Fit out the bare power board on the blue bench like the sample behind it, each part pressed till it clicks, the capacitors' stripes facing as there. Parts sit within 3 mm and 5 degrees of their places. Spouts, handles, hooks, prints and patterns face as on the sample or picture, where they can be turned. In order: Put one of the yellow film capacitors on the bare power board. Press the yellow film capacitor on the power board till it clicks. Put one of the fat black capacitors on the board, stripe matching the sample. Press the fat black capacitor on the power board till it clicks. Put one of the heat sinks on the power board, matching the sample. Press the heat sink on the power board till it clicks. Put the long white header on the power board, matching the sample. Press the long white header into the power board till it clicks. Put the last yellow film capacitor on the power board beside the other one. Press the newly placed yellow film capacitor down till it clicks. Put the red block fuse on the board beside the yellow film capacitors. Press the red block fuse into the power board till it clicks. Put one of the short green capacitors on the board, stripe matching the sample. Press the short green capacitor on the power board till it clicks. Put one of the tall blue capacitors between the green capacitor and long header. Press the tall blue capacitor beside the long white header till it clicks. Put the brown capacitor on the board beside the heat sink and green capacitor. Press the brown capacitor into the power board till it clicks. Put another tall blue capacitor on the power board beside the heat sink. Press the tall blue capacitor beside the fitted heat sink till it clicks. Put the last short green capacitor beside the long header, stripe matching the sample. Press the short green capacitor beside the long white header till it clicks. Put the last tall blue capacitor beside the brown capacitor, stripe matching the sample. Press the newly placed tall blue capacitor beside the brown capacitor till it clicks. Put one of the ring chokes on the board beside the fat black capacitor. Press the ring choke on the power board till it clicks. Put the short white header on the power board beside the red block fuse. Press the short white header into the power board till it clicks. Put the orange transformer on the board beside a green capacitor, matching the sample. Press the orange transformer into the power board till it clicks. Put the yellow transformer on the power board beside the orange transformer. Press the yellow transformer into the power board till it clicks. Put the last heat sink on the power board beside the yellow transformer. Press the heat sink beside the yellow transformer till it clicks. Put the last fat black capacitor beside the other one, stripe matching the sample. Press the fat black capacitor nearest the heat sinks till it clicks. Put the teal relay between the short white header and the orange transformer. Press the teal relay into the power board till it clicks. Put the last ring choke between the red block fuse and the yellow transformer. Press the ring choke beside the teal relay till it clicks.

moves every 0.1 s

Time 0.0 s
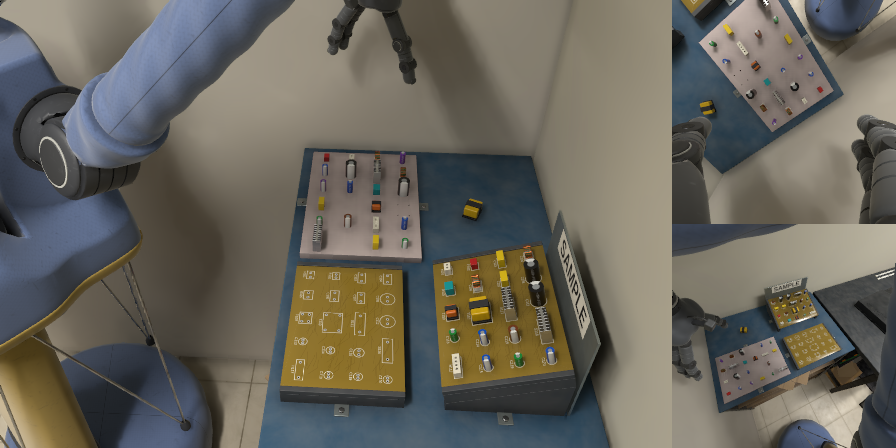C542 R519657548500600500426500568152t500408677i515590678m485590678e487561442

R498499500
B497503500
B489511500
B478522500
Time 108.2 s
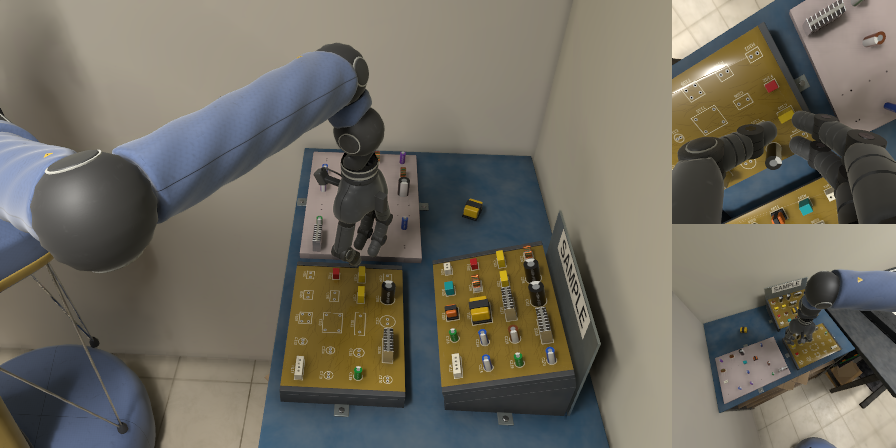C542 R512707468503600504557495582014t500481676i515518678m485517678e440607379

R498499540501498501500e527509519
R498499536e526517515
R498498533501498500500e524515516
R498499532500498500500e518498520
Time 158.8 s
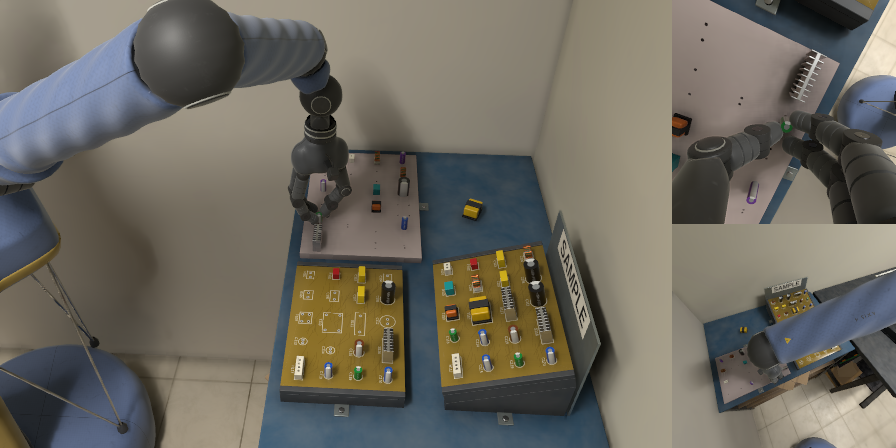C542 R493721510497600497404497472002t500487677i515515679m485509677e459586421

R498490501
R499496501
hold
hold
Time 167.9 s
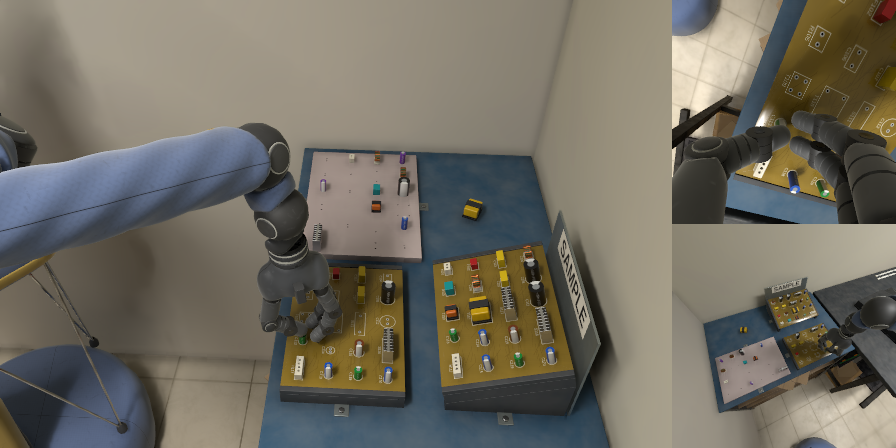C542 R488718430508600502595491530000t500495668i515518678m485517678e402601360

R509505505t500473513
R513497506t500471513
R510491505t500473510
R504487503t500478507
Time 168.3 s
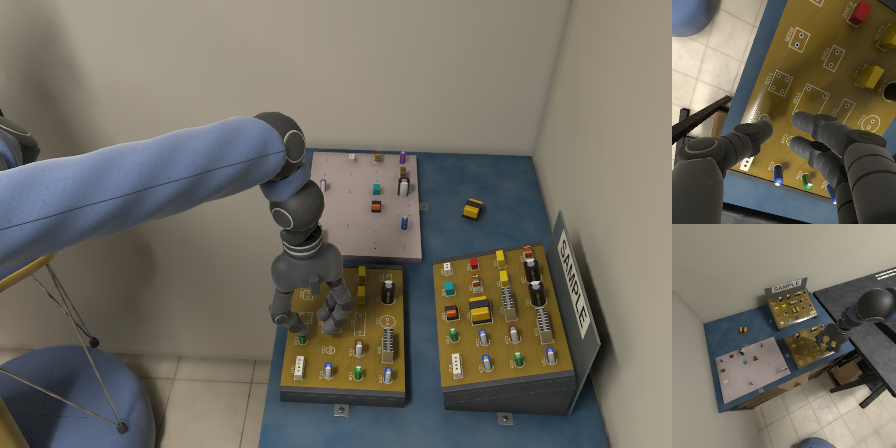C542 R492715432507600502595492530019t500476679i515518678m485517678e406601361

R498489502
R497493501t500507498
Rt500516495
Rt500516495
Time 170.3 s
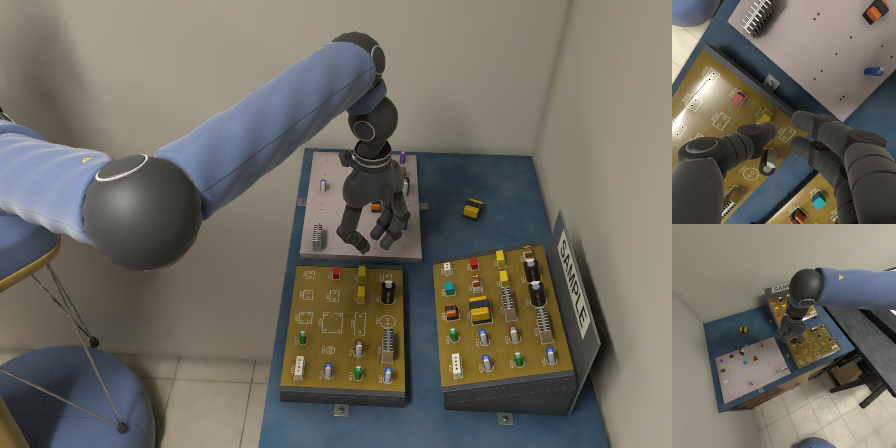C542 R519707474503600502583496556014t500481676i515518678m485517678e449612385

R513498523500495500500
R513498523500496500500e514487523
R513498523501496500500e509475527
R513497523501496499500e506470529
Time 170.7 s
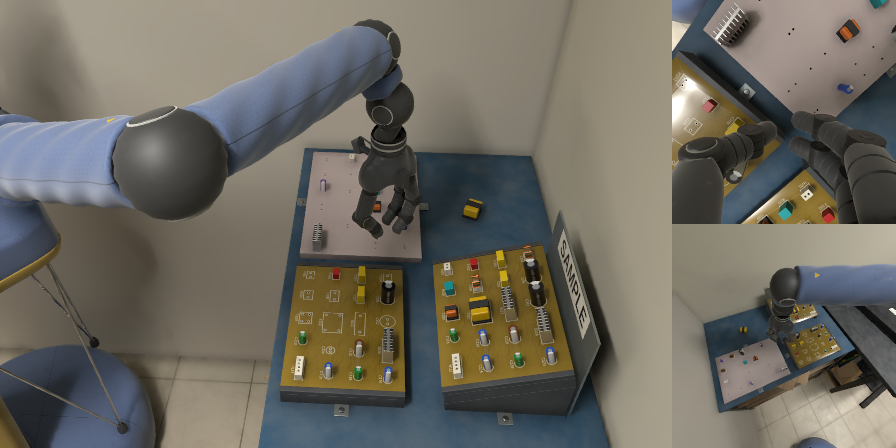C542 R524707483502600502579497561014t500481676i515518678m485517678e455605396

R513498523501495499500e506470532
R515500525501495500500e508472537
R518502529501494500500e511475542
R519504530501494500500e514484540
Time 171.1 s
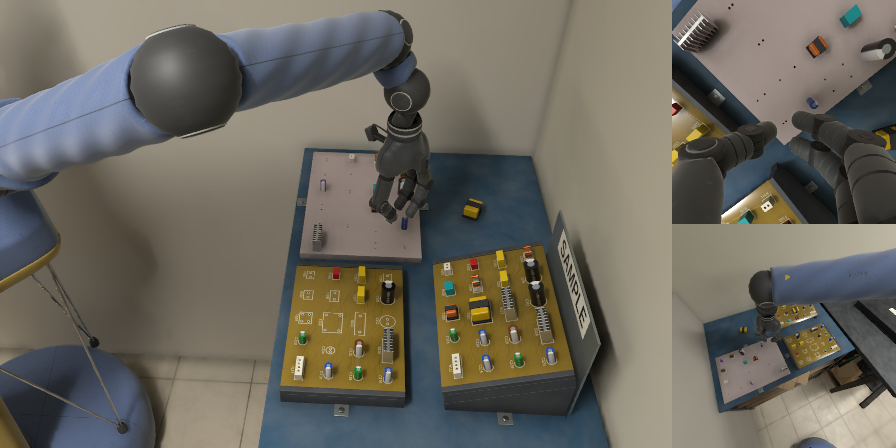C542 R532708497501600502573498568014t500481676i515518678m485517678e459591414

R517508527501494499500
R512512520501495499500
R507513511501497500500
R503510505
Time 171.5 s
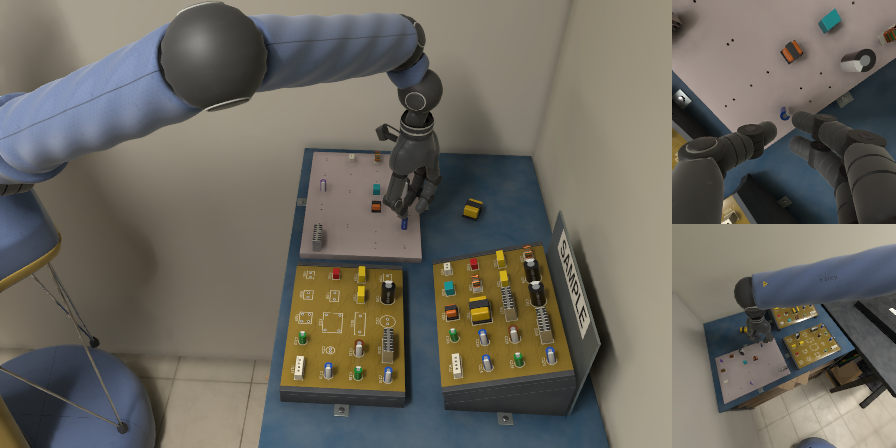C542 R538714504500600503569498572014t500481676i515518678m485517678e464590426

R500505501501499499500
R498500500
R498498500
hold
hold
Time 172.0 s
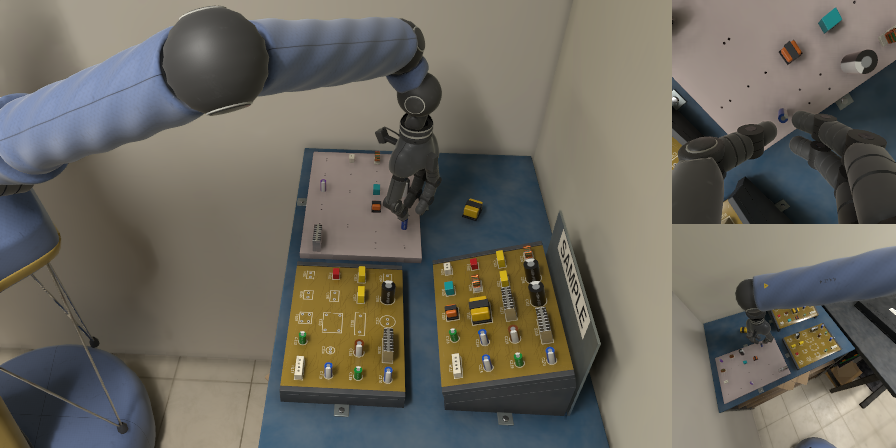C542 R538716505501600503569497573014t500481676i515518678m485517678e465591425

hold
hold
R498498499
R498498498
hold
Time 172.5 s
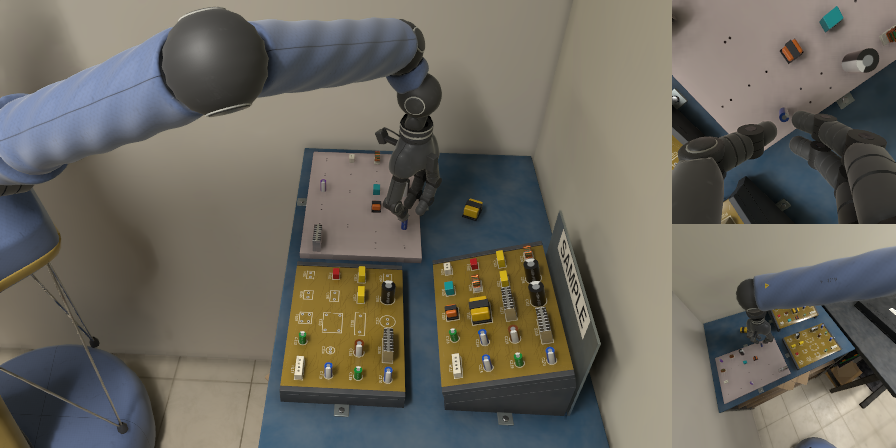C542 R538716504501600503569497573014t500481676i515518678m485517678e465591425

hold
hold
R498502501
R498506501
R498511500
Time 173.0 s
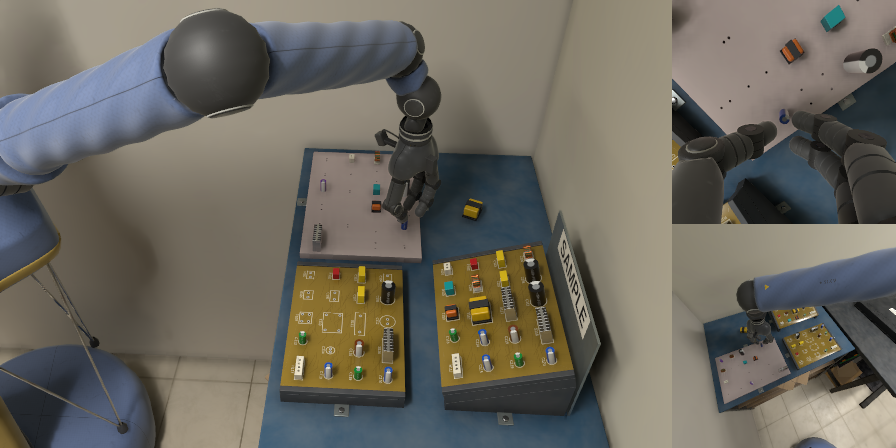C542 R537717504501600503569497573014t500481676i515518678m485517678e465592425

R498513500
R498512500
R498508500
R498503500
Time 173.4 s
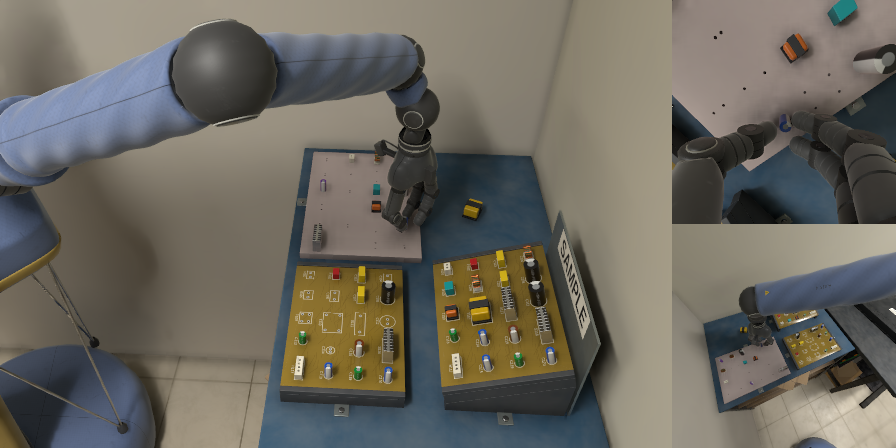C542 R537723504501600503569497573014t500481676i515518678m485517678e467595425

R499499500500500500500
R499498500
hold
Rt500504500i500496500m500496500
Ri500495500m500495500
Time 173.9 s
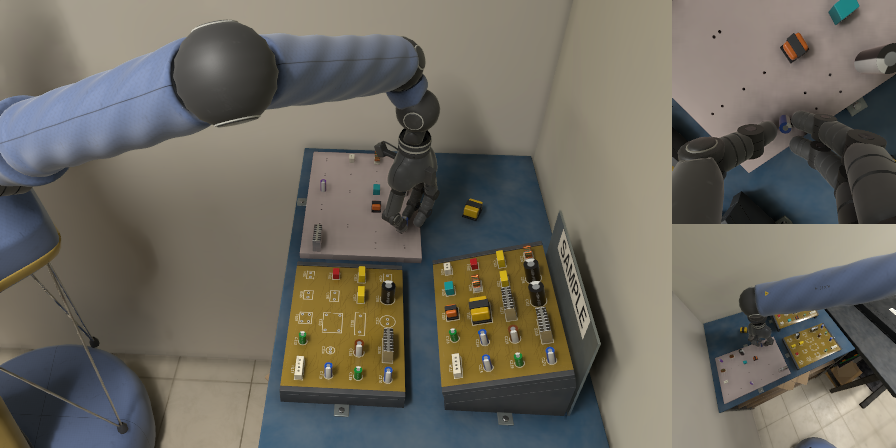C542 R537723504501600503569497573013t500482676i515517678m485517678e467595425

Rt500505500i500495500
Rt500505500i500495500m500495500
Rt500499500i500499500m500495500
Rt500499500m500495500
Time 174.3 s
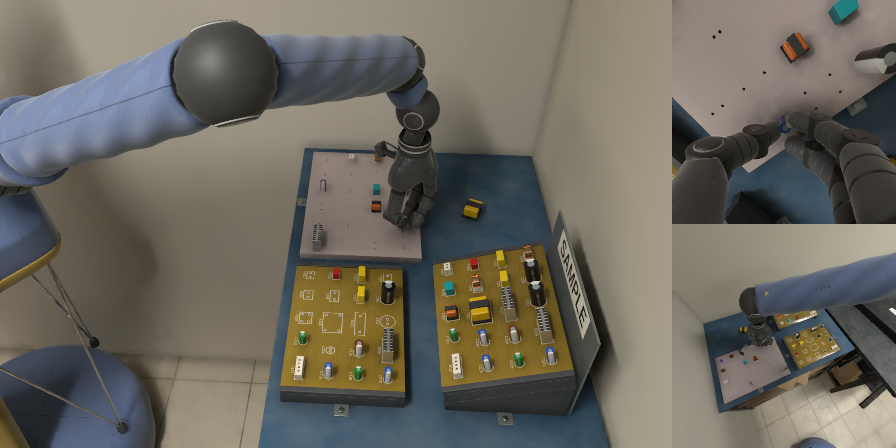C542 R537723504501600503569497573005t500485677i515514679m485511678e467595425

Rt500502499i500497499m500500499
Rt500505499m500500499
hold
Ri500496499
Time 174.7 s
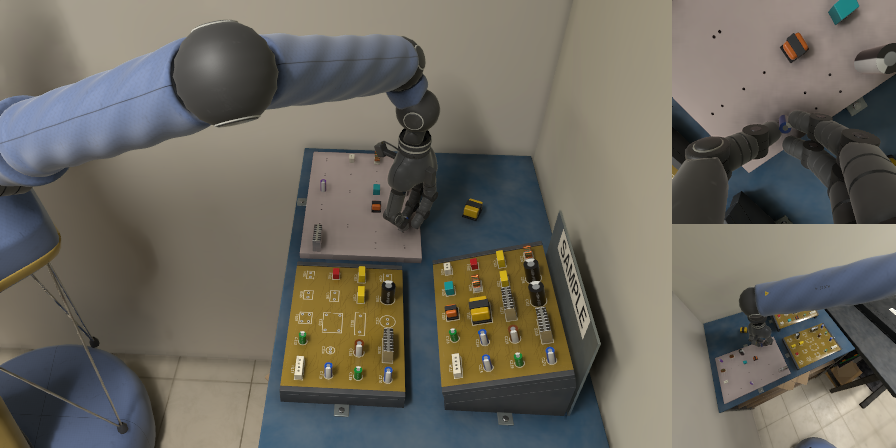C542 R537723504501600503569497573003t500486677i515514679m485509677e467595425

hold
hold
R498498500
R498494500
R499490500
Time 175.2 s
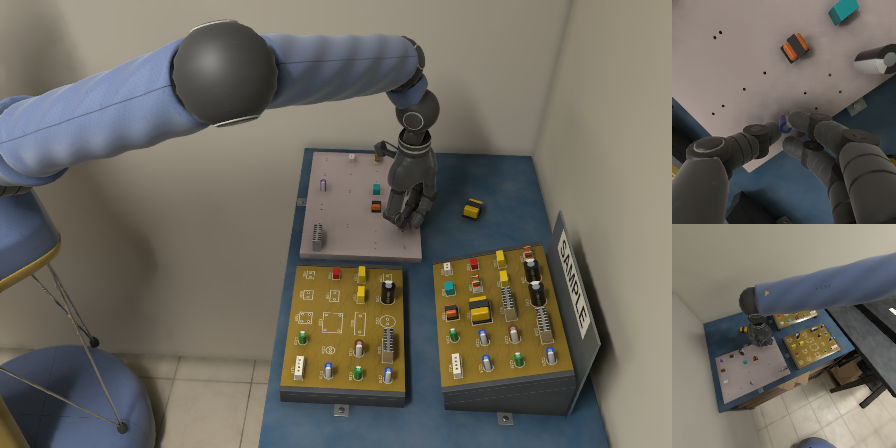C542 R537723504501600503569497573003t500486677i515514679m485509677e467595425

R499486500
R498485500
R498489500
hold
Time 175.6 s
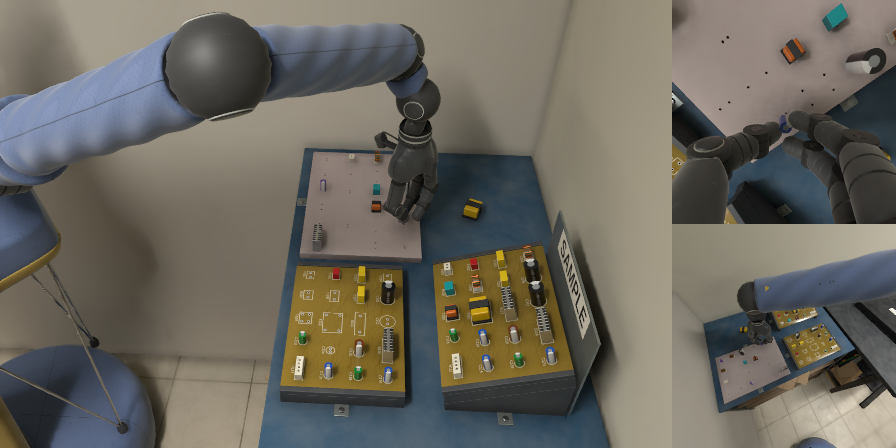C542 R537718504501600503569497573003t500486677i515514679m485509677e466593425

hold
hold
R499492500500497500500
R498485498499492500500
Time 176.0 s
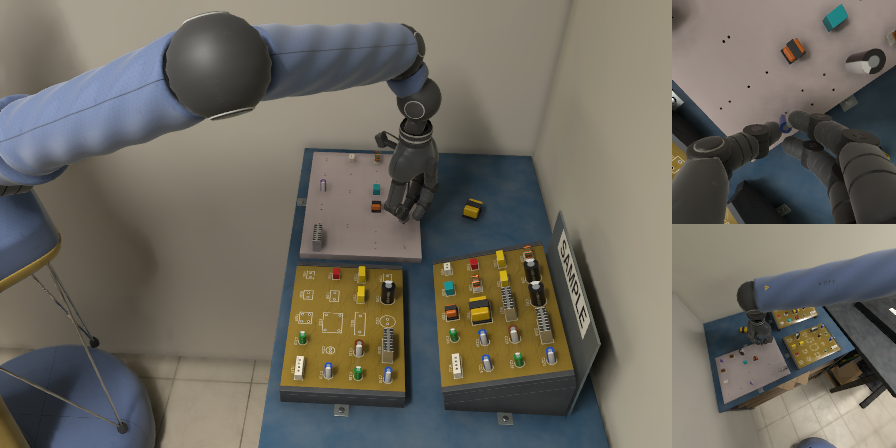C542 R537717504500600503567497574003t500486677i515514679m485509677e465592425

R494477492499482499500
R490473485499473499500
R486475476499467500500e481479492
R483483470498464500500
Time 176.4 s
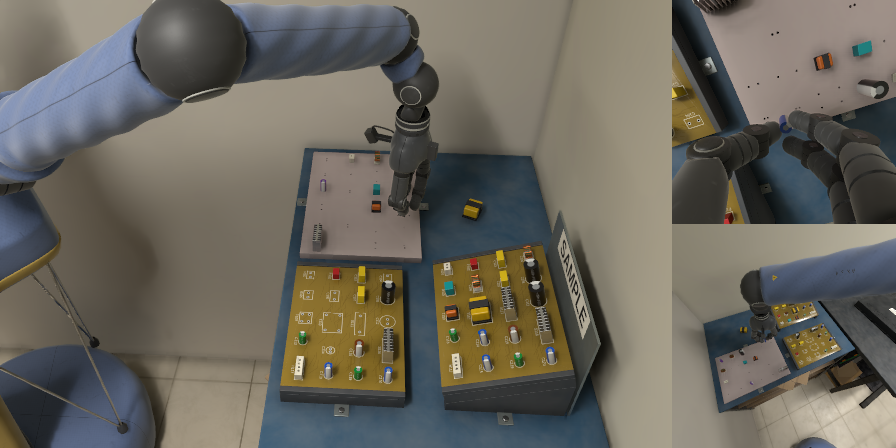C542 R534707498500600502536498593003t500486677i515514679m485509677e458584422

R482488467498462500500
R481493466498462500500
R481496465498462501500
R480498465498462501500e478485491
